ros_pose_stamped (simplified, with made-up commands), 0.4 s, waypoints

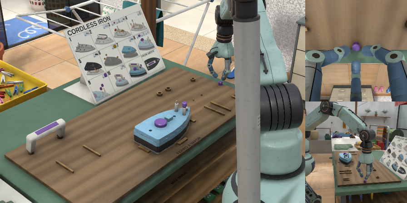R 427 -449 59, 0 0 -100, 86 -51 0, 25, tips 0 -21 146, 17 10 146, -18 10 146. Base. Camera -476 990 912, 57 -65 -50, -75 -66 0
pose: {position: {x: 0.4266, y: -0.4488, z: 0.0591}, orientation: {x: -0.868, y: -0.497, z: 0.001, w: 0.000}}
gripper: {position: 0.0245}
thumb: {thumb_x: 0.0000, thumb_y: -0.0206, thumb_z: 0.1461}
index: {index_x: 0.0172, index_y: 0.0099, index_z: 0.1463}
middle: {middle_x: -0.0178, middle_y: 0.0099, middle_z: 0.1464}
base: {forward: 0.0000, left: 0.0000, turn_left: 0.000}

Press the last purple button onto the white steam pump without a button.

pose: {position: {x: 0.4269, y: -0.4476, z: 0.0451}, orientation: {x: -0.868, y: -0.497, z: 0.001, w: -0.001}}
gripper: {position: 0.0247}
thumb: {thumb_x: 0.0000, thumb_y: -0.0207, thumb_z: 0.1461}
index: {index_x: 0.0172, index_y: 0.0101, index_z: 0.1462}
middle: {middle_x: -0.0171, middle_y: 0.0099, middle_z: 0.1464}
